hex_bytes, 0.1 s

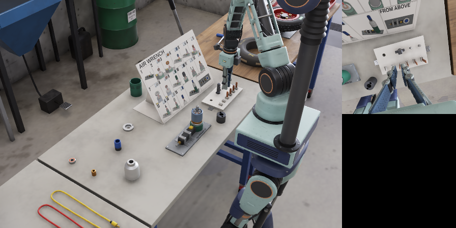R 256 1111 1594, -1 100 0, 57 0 82, 16. Base. Camera 2029, -1 63 78, 100 1 0

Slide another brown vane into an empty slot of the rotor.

7FF8008358017FF7E5E24800800800
